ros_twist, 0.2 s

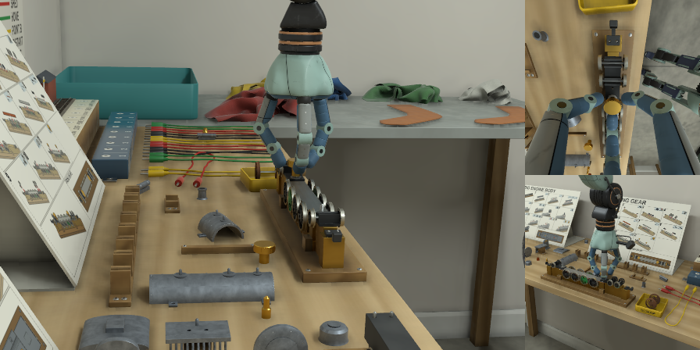R 404 23 82, 0 0 -100, -97 26 0, 31, tips 0 -23 146, 20 12 146, -21 11 146. Base. Camera 340 1053 304, 10 -97 -23, -99 -11 3

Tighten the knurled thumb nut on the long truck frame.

twist: {linear: {x: 0.000, y: 0.000, z: 0.000}, angular: {x: 0.00, y: 0.00, z: 0.22}}
gripper: {position: 0.031}
thumb: {thumb_x: 0.000, thumb_y: 0.000, thumb_z: 0.000}
index: {index_x: 0.000, index_y: 0.000, index_z: 0.000}
middle: {middle_x: 0.000, middle_y: 0.000, middle_z: 0.000}
cmd_vel: {linear: {x: 0.000, y: 0.000}, angular: {z: 0.00}}
